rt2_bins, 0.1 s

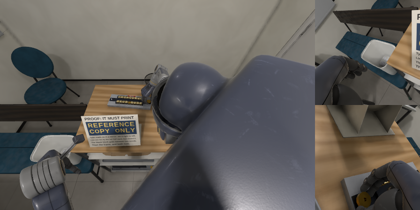R 387 -537 41, 0 0 -100, 43 90 0, 23, tips 15 28 125, 24 65 125, 7 66 126, -10 40 66, -21 39 59. L 429 4 230, 0 0 -100, -100 0 0, 96, tips 15 12 123, 21 -106 124, 4 -106 125, -13 -107 122, -28 -104 102. Base. Head -62 54. Camera 67 -67 772, 27 -52 -81, -88 -47 0

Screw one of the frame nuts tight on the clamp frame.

0 128 128 128 128 128 107 202 128 131 128 127 131 128 128 127 127 128 128 128 128 128 128 128 128 128 128 128 128 0 128 128 128 128 128 128 128 128 128 128 128 128 128 128 128 128 128 128 128 128
